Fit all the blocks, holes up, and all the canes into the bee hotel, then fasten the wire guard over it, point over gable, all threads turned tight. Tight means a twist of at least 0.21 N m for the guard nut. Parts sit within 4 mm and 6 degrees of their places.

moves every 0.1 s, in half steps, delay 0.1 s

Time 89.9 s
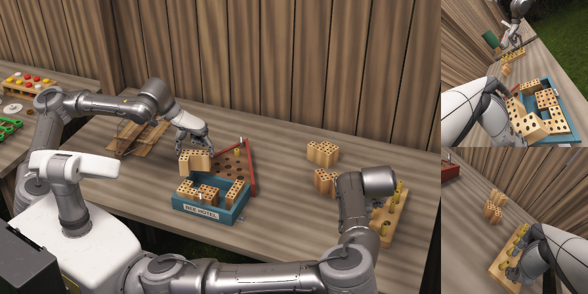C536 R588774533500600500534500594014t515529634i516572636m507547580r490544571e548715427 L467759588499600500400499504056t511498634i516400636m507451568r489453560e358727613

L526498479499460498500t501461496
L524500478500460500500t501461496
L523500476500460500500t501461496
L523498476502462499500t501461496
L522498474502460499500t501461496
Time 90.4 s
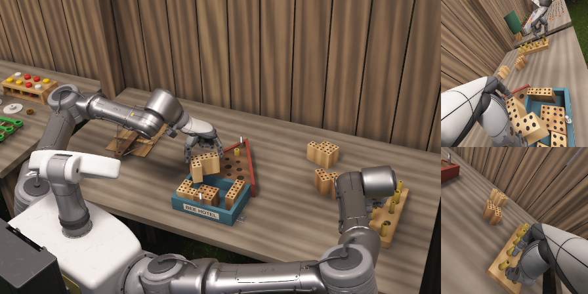C536 R588774533500600500534500594014t515529634i516572636m507547580r490544571e548715427 L474760583499600499405499468056t511498634i516400636m507451568r489453560e369726613

R496496500 L521498475500460500500t501461496
L520500473500460500500t501461496
L518500474500462500500t501461496e563482485
L517498472500460500500t501461496
L517498472500460500500t501461496
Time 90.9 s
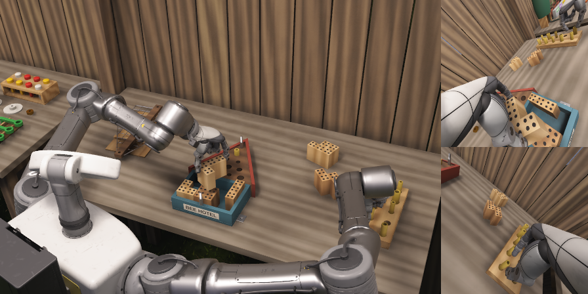C536 R588774533500600500534500594014t515529634i516572636m507547580r490544571e548715427 L480760576500600499422499437056t511498634i516400636m507451568r489453560e384723611

L517500470500460500500t501461496
L517500470500462500500t501461496e562468472
L515502471502462499500t501461496e554444467
L513504472502462499500t501461496e551430459
L510510475500466500500t501461496e545438460
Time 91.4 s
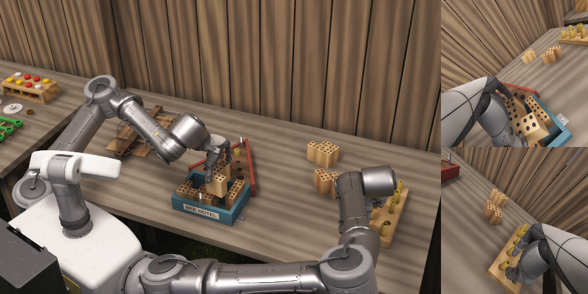C536 R588774533500600500534500594014t515529634i516572636m507547580r490544571e548715427 L485761568500600499453500412056t511498634i516400636m507451568r489453560e403711602

R497498499 L507512480500476500500t501461496e535456468
L503508490500486500500t501461496e521478481
Lt501461496e508492493
Lt501461496
Lt501461496
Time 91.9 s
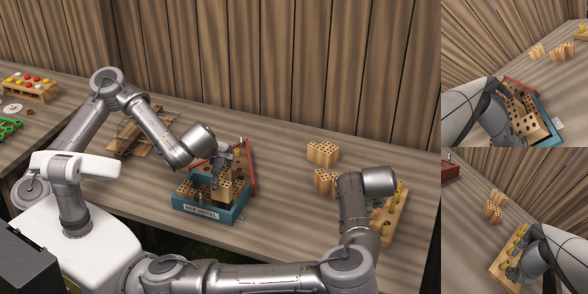C536 R588774533500600500534501594014t515529634i516572636m507547580r490544571e548715427 L487763566500600499464499407056t511498634i516400636m507451568r489453560e407704597

Lt501461496
Lt501461496
R498504501 L497500499t501461496
R498512505 L498506501t501461496
R498520507502502499500t501503500i500496500 L499510503t501461496
R500524504t501505500i500494500 L499512503t501461496
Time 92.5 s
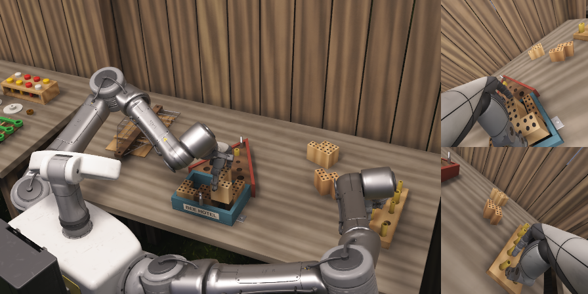C536 R588776533500600500534500594014t515529634i517572636m507547580r490544571e548716427 L487764566500600499463499407056t511498634i516400636m507451568r489453560e407705598

R498524501i500494500 L497510499t500461496
R497518499t501504500i501494500 L497510499501502497500t500461496
R495512498t501504500i501494500 L496506500t500461496
R496504500i501494500 L496502500500500500500t500461496
Rt500499500i500497500 Lt500461496
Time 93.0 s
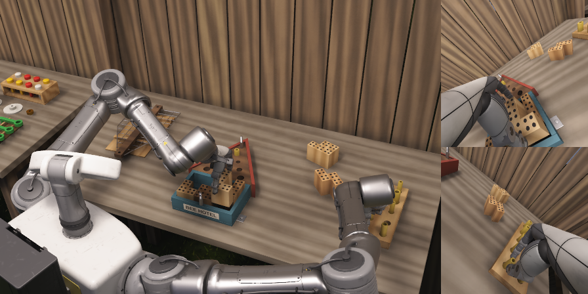C536 R588782534500600500535500594004t516536634i517563636m507547580r490544571e549718427 L487767566501600500463500407056t511498634i516400636m507451568r489453560e407707598

Rt501512496i502486495m500500499r500500499 Lt500461496
Rt503525490i505475488m500500496r500500497 Lt500461496
Rt504535484i506468482 Lt500461496
Rt504534485m500500497r500500497 Lt500461496
Rt504534484m500500497r500500497 Lt500461496
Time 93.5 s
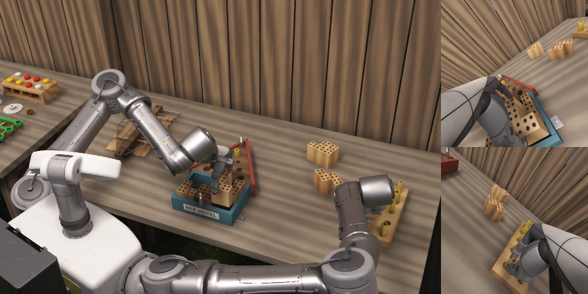C536 R588782534500600500535500594001t516537634i517560635m507547576r490544568e549718428 L487767566500600500463500407056t511498634i516400636m507451568r489453560e408707598

Rt504534484i506469483m500500497r500500497 Lt500461496
Rt504534485m500500497r500500497 L496508501t500461496
Rt504533485i506468483m500500497r500501497 L496528501t500461496
Rt504533485m500500497r500501497 L497544499t500461496
Rt504533485m500500497r500501497 L497550499t500461496
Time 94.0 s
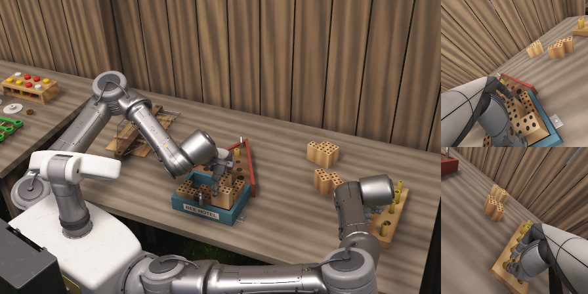C536 R588782534500600501535500594000t516537634i517560635m507548572r490545563e549718428 L487771566500600500463500407056t511498634i516400636m507451568r489453560e408709599

Rt504533485m500500497 L497546499t499480500i501519501
Rt504533485m500501498r499501499 L496538500t500501500i500501500
R497484499t504533485m500501498 L496524500i500499500
R497460499t504533485r500501499
R488442507t504533485 L497500497t500499500i500499500
